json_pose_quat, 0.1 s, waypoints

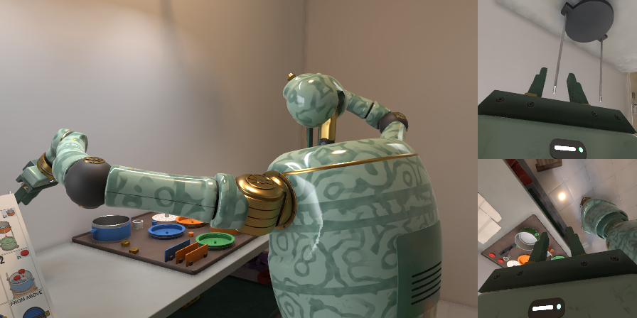R 464 -354 308, -1 0 -100, -100 -1 1, 36. L 662 557 199, 53 47 -71, -65 76 1, 40. Base. Camera -480 768 462, 77 -63 -14, -63 -77 1
{"right": {"position": [0.464, -0.354, 0.308], "rotation": [0.003, 0.709, -0.705, -0.001], "gripper": 0.036}, "left": {"position": [0.662, 0.557, 0.199], "rotation": [0.356, -0.318, 0.868, 0.139], "gripper": 0.040}, "base": [0.000, 0.000, 0.000]}

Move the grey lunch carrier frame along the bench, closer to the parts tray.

{"right": {"position": [0.464, -0.354, 0.307]}, "left": {"position": [0.681, 0.576, 0.176], "rotation": [0.357, -0.318, 0.867, 0.139]}}
